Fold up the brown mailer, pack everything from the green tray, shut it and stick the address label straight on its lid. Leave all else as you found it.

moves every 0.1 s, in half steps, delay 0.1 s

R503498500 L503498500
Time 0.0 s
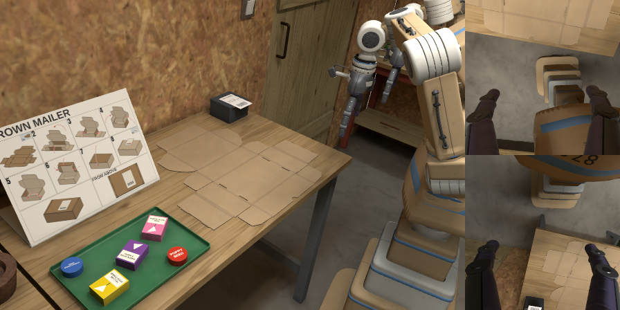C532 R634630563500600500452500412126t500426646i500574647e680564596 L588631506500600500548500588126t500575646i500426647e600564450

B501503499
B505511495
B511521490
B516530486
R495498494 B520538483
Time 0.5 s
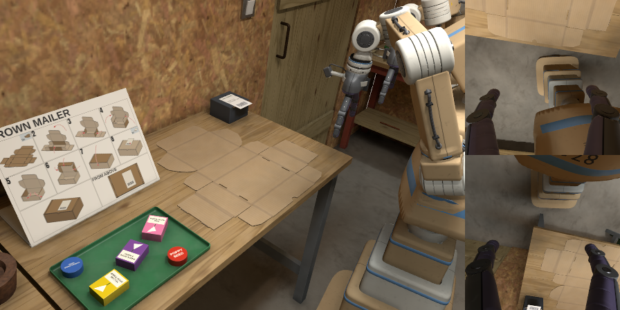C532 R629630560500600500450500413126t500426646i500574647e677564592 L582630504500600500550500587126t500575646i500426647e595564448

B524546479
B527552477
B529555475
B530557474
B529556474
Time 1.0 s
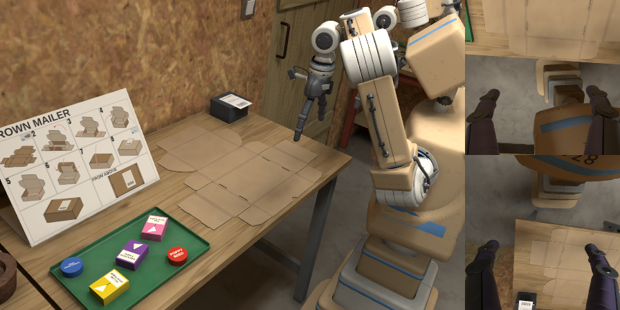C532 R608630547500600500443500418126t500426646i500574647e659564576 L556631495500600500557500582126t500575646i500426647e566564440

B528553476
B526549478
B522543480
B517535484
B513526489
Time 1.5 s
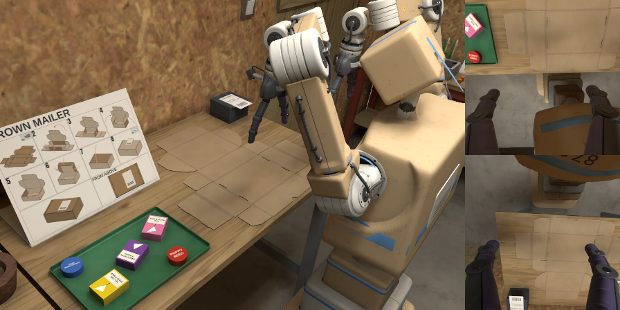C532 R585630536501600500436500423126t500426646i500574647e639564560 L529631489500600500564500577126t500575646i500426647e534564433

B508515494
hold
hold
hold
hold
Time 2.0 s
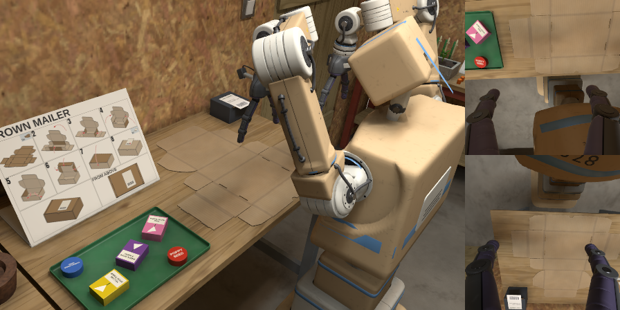C532 R582630535500600500435500424126t500426646i500574647e634564557 L525630488500600500565500576126t500575646i500426647e526564431

hold
hold
hold
hold
R503492500e492500504 L503492500
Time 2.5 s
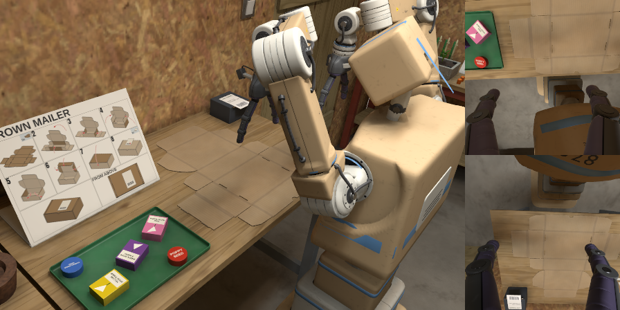C532 R581630535500600500435500424126t500426646i500574647e634564557 L525631488500600500565500576126t500575646i500426647e526564431

R501482498e485494511 L501482498e495488507
R502468497e482480512 L502468497e491476506
R502456497e488466504 L502456497e494464508
R501448498e496458492 L503448500e501460508
R503446500e501454488 L503444500e506458509
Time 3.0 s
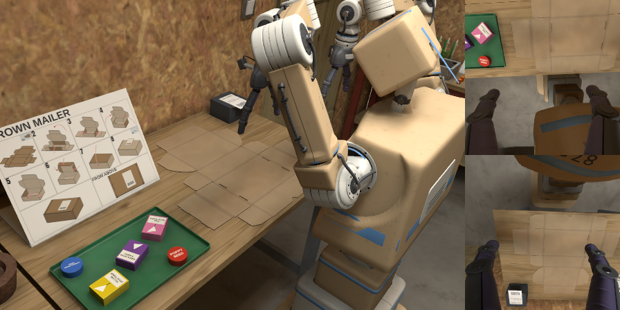C532 R581622534500600500435500424126t500426646i500574647e631560558 L525623488500600500565500576126t500575646i500426647e525559432

R503454500e500456493 L503452500e500462507
R501458498e500458497 L501458498e497462505
R501458498e500460497 L501458498e499462504
R501458498e498460499 L501458498e500460503
R503458500e498460499 L503458500e500460503
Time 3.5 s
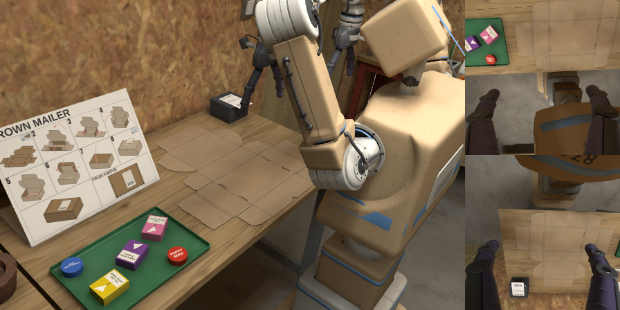C532 R581610535500600500435500424126t500426646i500574647e632547556 L525610488500600500565500576126t500575646i500426647e526548433

R503456500e498460499 L503458500e502460504
R503456500e498460499 L503458500e503460502
R501460498e497462500 L501460498e499462502
R501470498e494466508 L502468497e490466500
R501484498e496478509 L501482498e489478502
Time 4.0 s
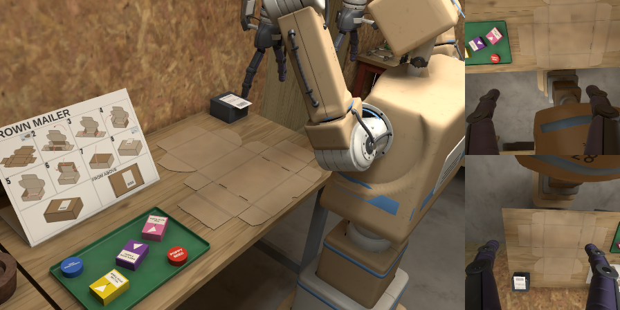C532 R581599535500600500435500424126t500426646i500574647e632536556 L525599488500600500565500576126t500575646i500426647e526536433

hold
hold
L504496498
hold
Rt500501500i500499500 Lt500499500i500501500
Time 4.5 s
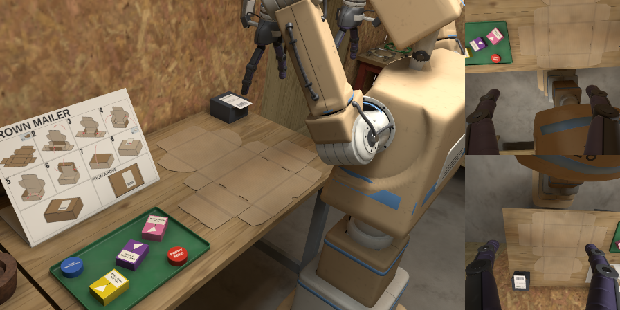C532 R581598535500600500435500424126t500426646i500574647e632533557 L525598488500600500565500576126t500575646i500426647e524534433

R481514516500500503500t500512500i500488500e494502501 L494512501503482500500t500489500i500511500e489506495
R446538543503500507500e484506501 L482532505507454497500t500490503i500515504e474512484
R424552559503500509500t500511499i500489499e469516510 L474544509508438496500t500497500i500504500e469516481
R417556566504498512500t500507499i500490499e456528521 L474548513509432494500t500499499i500502499e465522488
R418556565504498512500t500506500i500489500e450534523 L477548518511430495500t500500498i500499498e458530497
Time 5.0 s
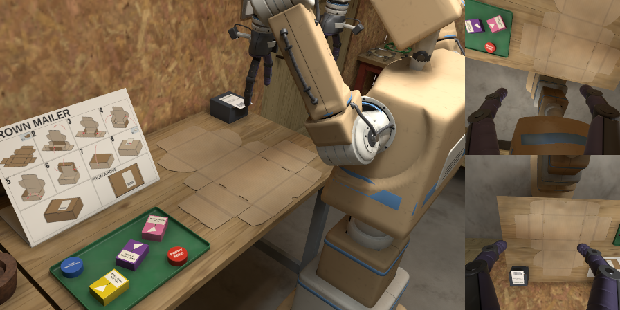C532 R569607544496600501435498424105t500439646i500560647e628535558 L520606490502600504535496594113t500566647i500436648e520536430

R420556566505500513500t500505500i500488500e448538522 L480546522509430497500t500498499i500501499
R420556566505500513500t500506500i500488500 L481546528509432497500t500493501i500511501
R420556566505498513500t500507500i500488500 L482546533509432497500t500480502i500530501
R420558566505498513500t500508500i500490500 L480546540509432497500t500494501i500508501
R421558564505500513500t500508500i500495500 L477544543509432497500t500506499i500490499
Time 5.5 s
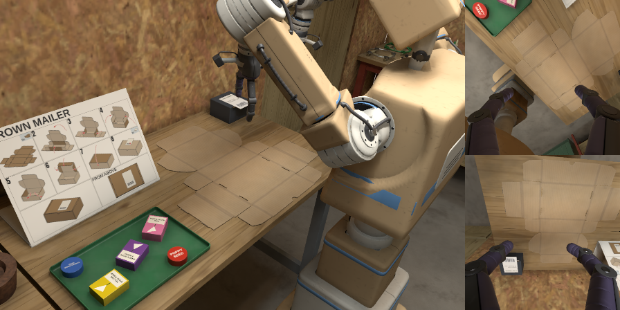C532 R545623562487599504436494423078t500449646i500543647e613546562 L514620498500599513470488595083t500553648i500454648e510544433

R421560564505500513500t500508500i500496500 L477544547509432497500i500481498
R422562563505500513500t500508500i500498500 L473544552511432498500
R436576553505498513500t500499500i500493499 L471542555511432495500
R456594538505498513500t500512499i500478496 L467540558512432489500
R477608523504500515500t500505500i500494500 L463540560514434488500e492540543
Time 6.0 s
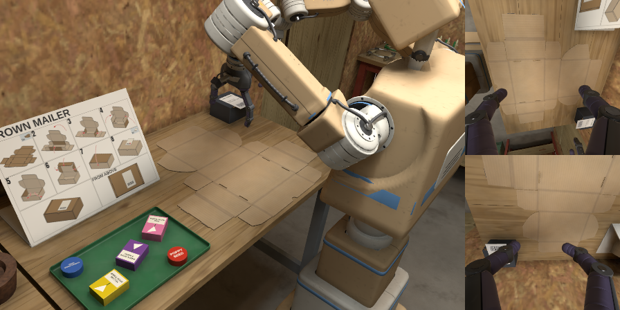C532 R525643578477597506438491422062t500457646i500536646e598563564 L505633512494598519419484556109t500564646i500438647e505554444

R488618514504500515500t500503500i500506501 L462542561512434486500
R495616507505500511500 L467546558511436488500
R495618504503500509500 L472556554512434489500
R494620505e485600511 L477562547514434488500
R495622507e483612496 L485568543514432488500
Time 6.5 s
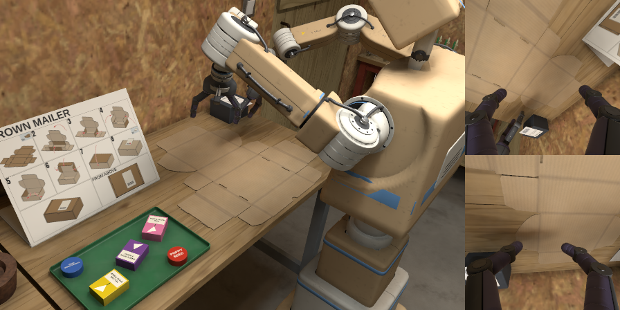C532 R521675582468594509439487422059t500462646i500537647e595582571 L495647529492596525400494495110t500564646i500437647e503567456

R498586503 L485568539512434486500
R501538498 L485568536512434486500
L482568533514434488500
L479568530512438489500
L481572521509456491500
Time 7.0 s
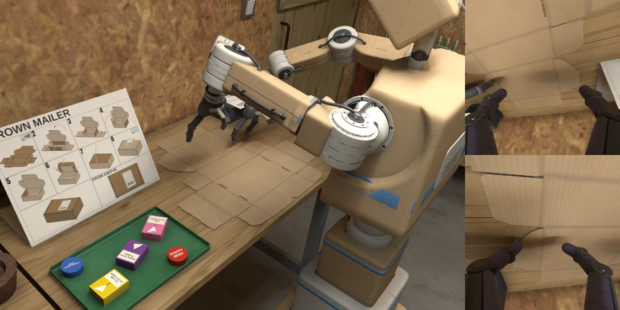C532 R520690583468594509439487422059t500462646i500538647e592598571 L489667539488595529423510437110t500564646i500437647e503584465

L490572510504482498500
L495576504
L498576503
L499556502
L500520500
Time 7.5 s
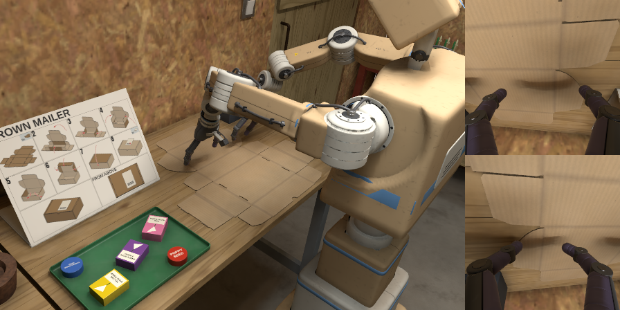C532 R520690583468594509439487422059t500462646i500538647e593598571 L487688542486595529433513427110t500564646i500437647e507600471

hold
hold
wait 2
L503496495
R505496496 L505494493
R505494496
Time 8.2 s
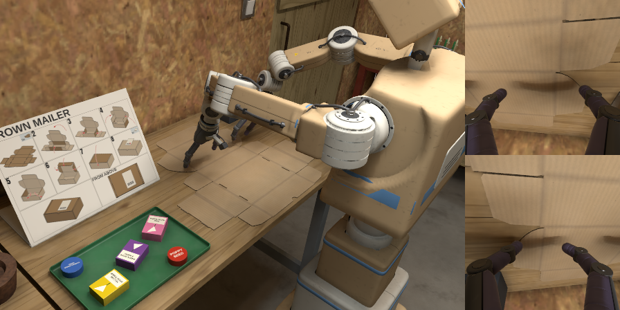C532 R520690583468594509439487422059t500462646i500538647e593598571 L486690543486594530433513427110t500564646i500437647e507602471

hold
hold
hold
R502516497 L501514496
R502532497 L501530496
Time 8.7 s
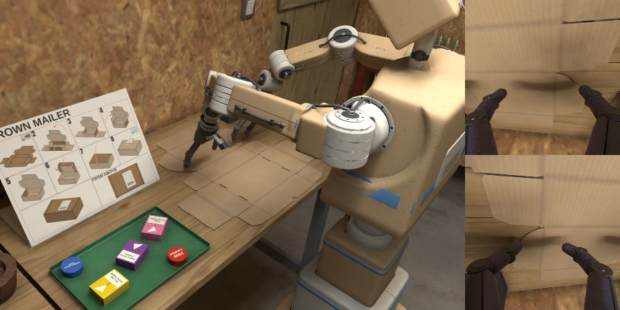C532 R520690582468594509439486422059t500462646i500538647e593598571 L486690542486594530433513427110t500564646i500437647e507602471

R505532496 L503532495
R507522493 L507522493
R514512488 L514512488
R518502485 L517502483
R523500482 L519498479
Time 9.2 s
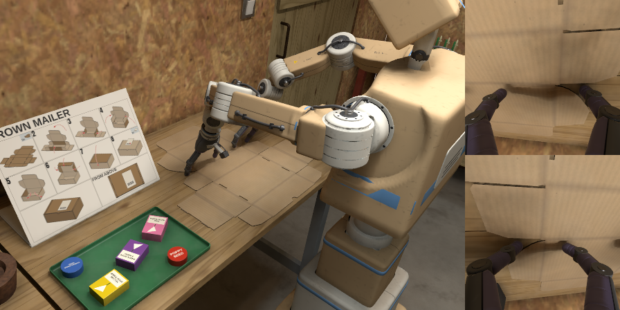C532 R521697581467594510439487422059t500462646i500538647e592603570 L488696541485594530433513427110t500564646i500437647e507607471

R523500482 L520498482
R516500487 L514498488
Lt500499500
Rt500499501
Rt500498501
B499500500
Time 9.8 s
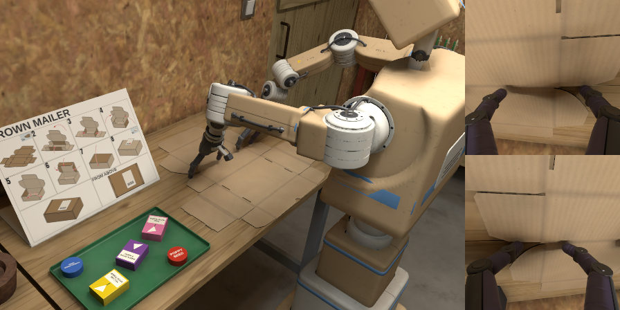C532 R525697579468594510439487422059t500462646i500538647e595601573 L491697538485594530433513427110t500564646i500437647e504606468

Lt500499500 B491500501
B476499501
Rt500498500 B462498502
Lt500499500 B454498503
Rt500498500 B450498503
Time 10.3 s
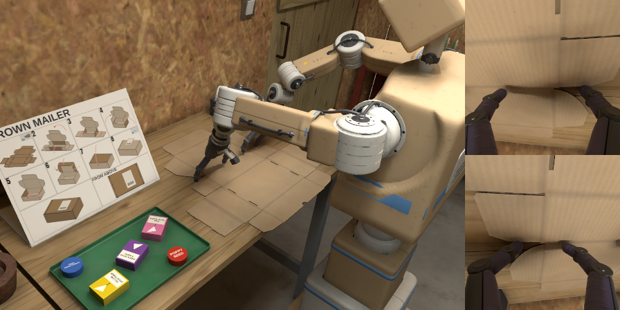C532 R531697573468594510439487421060t500462646i500538647e602601568 L498697532485594529433512427110t500563646i500437647e512606461

B456498503
B465499502
Rt500501500 Lt500501500 B481499501
Rt500501500
hold
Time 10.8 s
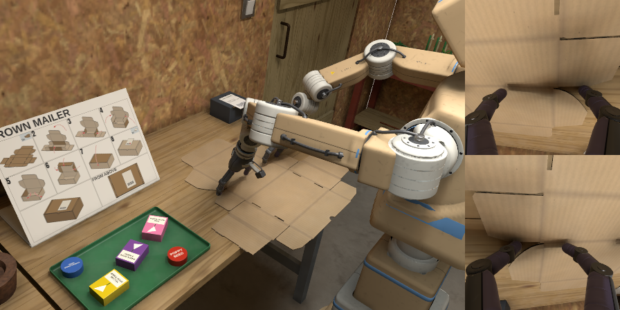C532 R547697559467594509440487421061t500460646i500538647e617602554 L514696518485594530433513426109t500563646i500437647e528607448

hold
hold
R524466476500500500500t500505500i500495500 L519476491496500499500
R546442454497502500500 L534460487492498497500
R561452440489508502500t500505500i500495500 L549466483491498496500
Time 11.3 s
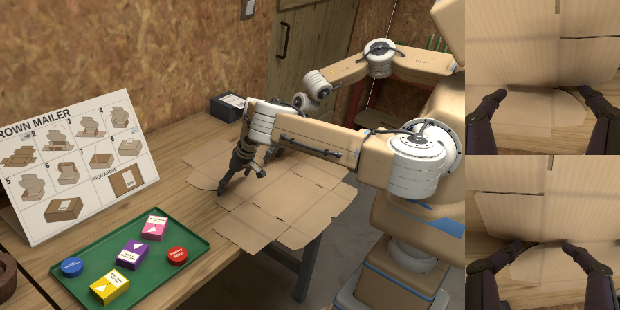C532 R549695557469594509440488421059t500462646i500537647e618599556 L515695518485595528434512426110t500564646i500437647e528605449

R572476428478512504500t500501500i500499500e545484544 L560484481488498496500
R576488426471518504500t500507499i500489498 L564494481488500496500
R578492427466520503500t500502500i500497500 L563496483488500496500
R578492427466520503500t500507499i500489498 L563496483488498496500
R575492428466520503500t500499501i500503501e558518536 L563498483488498496500
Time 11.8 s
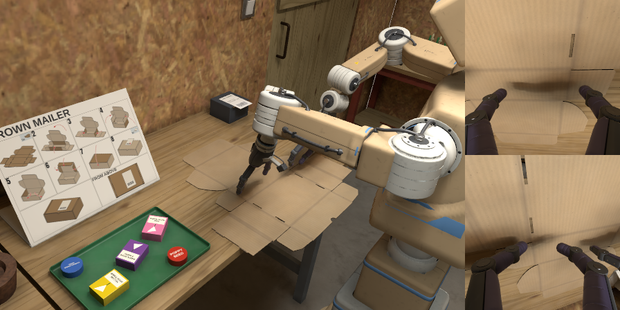C532 R568688539466594495431471434041t500470645i500528646e632595568 L530691513488598518435506424110t500564646i500437647e531602452

R576492426466520503500 L561498482488498496500
R578494427466520503500 L560500481489500495500
R576496429465520505500 L547518484489500495500
R575498428465520505500e569544519 L531534490490498498500
R574508425468520504500 L516534494
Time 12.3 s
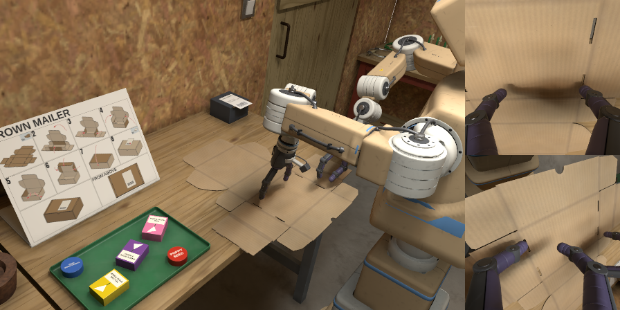C532 R588687519459587474422452461044t500469646i500530647e649603577 L546693509492599508436501423110t500564646i500437647e537603457

R564524430473516503500 L505522496498500499500
R538556446484508501500 L501516496
R511578471 L498516496
R484558501
R467514523e488496499
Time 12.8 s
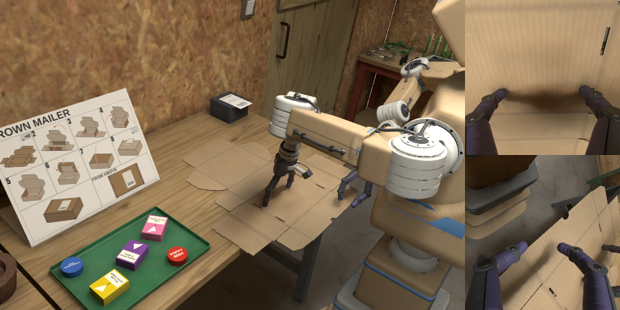C532 R602698504454581463419445481045t500469646i500530647e661622576 L548698509493600506437500423110t500564646i500437646e539607459

R473468521e486464510
R485436511e488450514 L499514494t500499501
R482424512t500503499e487440515 Lt500498501i500503502
R473426518500500500500e483438510
R464436526t500504499e484438509 Lt500498501i500504502
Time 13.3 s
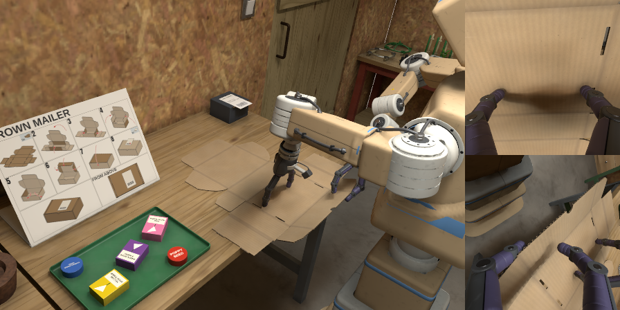C532 R596691509453580462419444481048t500466647i500530647e658614578 L548698510493600505437500422114t500565646i500434645e540607459

R454446534503498500500t500505499e482448505 Li500505502
R445468533510490502500e470460498 Lt500497501
R442488530520480507500t500506499e458474490 Li500506503
R442506528524476507500 Li500507503
R449518521524478507500t500506499 Lt500498501
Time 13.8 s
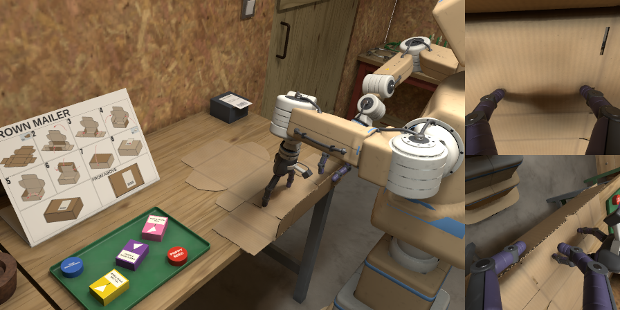C532 R584681517454581464422444471047t500467646i500530647e652603578 L548698509493600505437500422114t500565646i500434646e540607459

R466514513 Lt500495501i500510502
R488496506507496505500 Lt500491502i500517503
R500452510503498502500t500502500 Lt500485502i500524502
R504416522502498501500 Lt500486502
R498438559500492507500t500499501 Lt500487502i500521503
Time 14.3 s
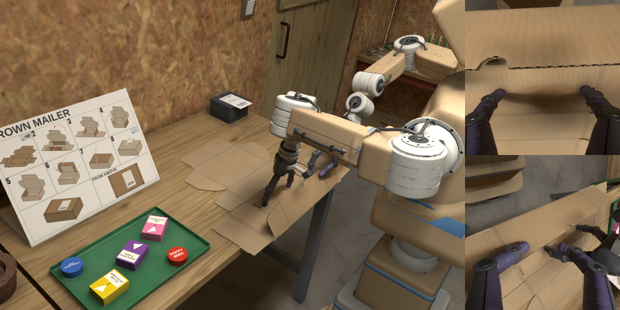C532 R578680521455583468428445458041t500472645i500530647e647600577 L548698510493600506437500423113t500565646i500435646e540607459

R488478597498484510500t500498501e559488517 Lt500489502i500517503
R483508612496478512500t500497501 Lt500492501i500512502
R478522612495478514500 Lt500495501i500509502
R478536609495480514500t500498500 Lt500496501i500507502
R479546600497480515500 Lt500497501i500505502
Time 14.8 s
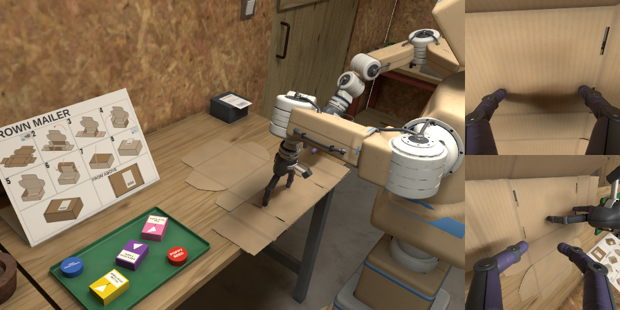C532 R574675545453578459440437450044t500470646i500530647e658598580 L548698510493600506437500423109t500562646i500437646e540607459

R482564585497478515500 Lt500498501i500504502
R486572561498482513500 Lt500499500
R494546533499490509500 Li500503501
hold
Lt500500501i500502501
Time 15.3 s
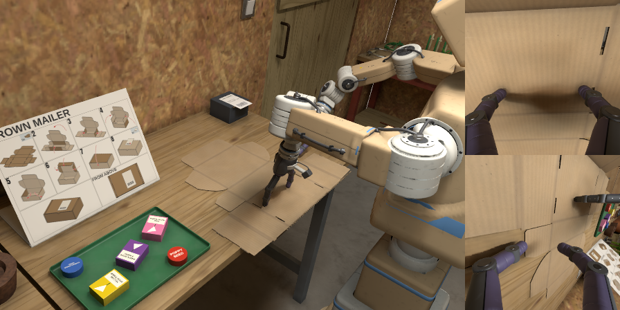C532 R570690565452570447458429444045t500469646i500530647e648610576 L548698509493600506437500423109t500562646i500437646e539607459

R500498497503502500500
hold
hold
hold
hold
R501496496
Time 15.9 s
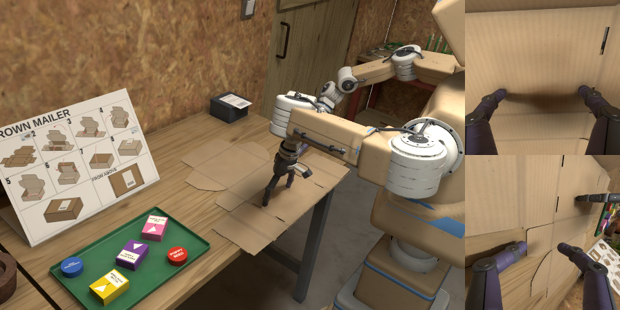C532 R570691565452571448458429443045t500469646i500530647e648610576 L548698510493600505437500423109t500562646i500437646e540607459

R499496494
hold
hold
hold
R499508494
R496518492
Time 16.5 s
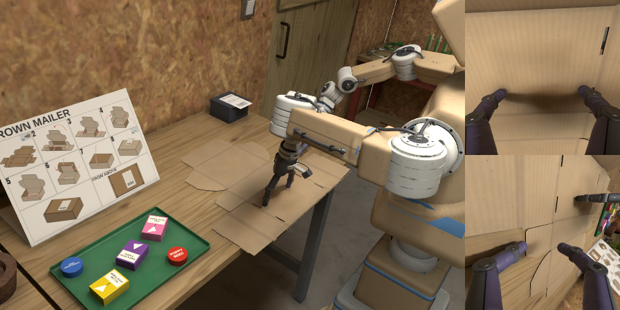C532 R570691565452571448458429443045t500469646i500530647e648610576 L548698510493600505437500423109t500562646i500437646e540607459

R494514488
R492504487
R489498485
R488496482
R494490488
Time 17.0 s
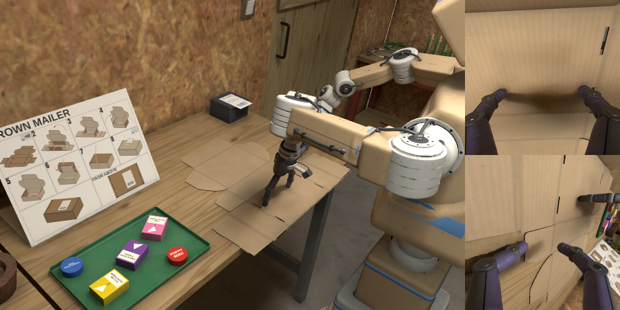C532 R568694562452571448458429443044t500470646i500530647e646612575 L548698509493600505437500423109t500562646i500437646e540607459

R497482491
R497476493t500501500
R497468493
R494460488t500503500
R490456486
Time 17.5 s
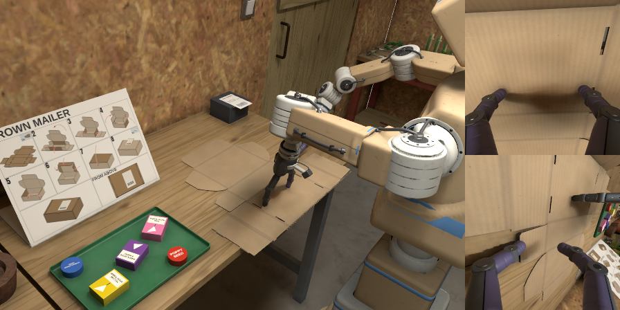C532 R567689561452571449457430443048t500466646i500530647e647609576 L548698510493600505437500423109t500563646i500437646e540607459

R483454479t500504499e494472501
R483460476t500501500
R490476483
Rt500499500
R500496497
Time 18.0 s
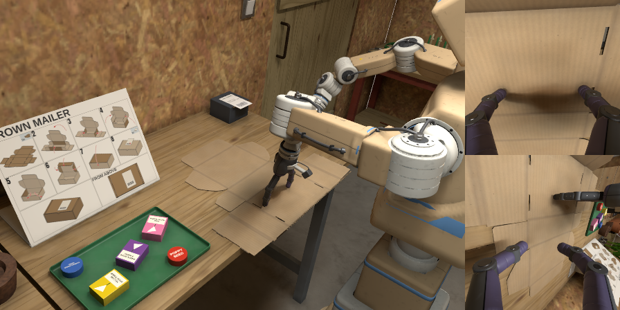C532 R563680557452571448457430443044t500469646i500530647e647603576 L548698509493600505437500423109t500562646i500437646e540607459

hold
R503498500t500505500i500495500
R518500513
R532508527t500505500i500495500
R536538532t500505500i500495500
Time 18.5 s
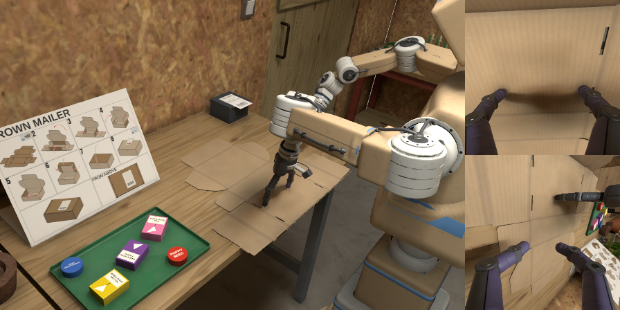C532 R566680559452571448458430443037t500473646i500527647e648603577 L548698509493600505437500423109t500562646i500437646e540607459

R531566532t500505500i500495500
R517564517t500505500i500495500
R500544497501502498500t500505500i500495500
R482520477506508487500t500505500i500495500
R466494464512514479500t500505500i500495500
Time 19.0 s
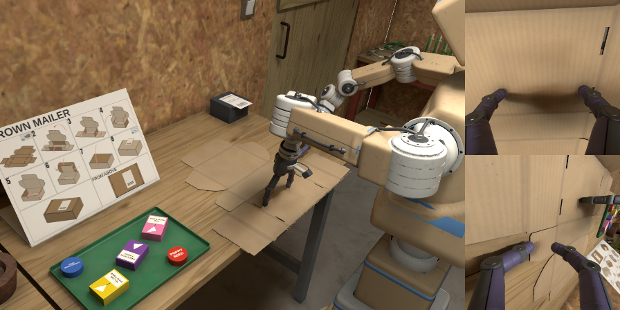C532 R570694564453572449456430444023t500480646i500520647e648611576 L548698510493600505437500423109t500562646i500437646e540607459

R467474467514518473500t500505500i500495500
R474460474513520470500t500505500i500495500
R477456474513518470500t500505500i500495500
R476462468514518473500t500505500i500495500
R472472463514518473500t500505500i500495500
